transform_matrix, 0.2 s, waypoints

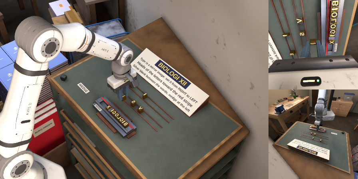R 523 -150 93, 1 0 -100, -91 41 -1, 19. Camera -234 -567 1092, 60 29 -75, 44 -90 0
matrix: -0.411 -0.912 0.006 0.523 -0.912 0.411 -0.004 -0.150 0.002 -0.007 -1.000 0.093; gripper: 0.019

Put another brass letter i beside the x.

matrix: -0.411 -0.912 0.001 0.492 -0.912 0.411 0.000 -0.107 0.000 -0.001 -1.000 0.094; gripper: 0.000
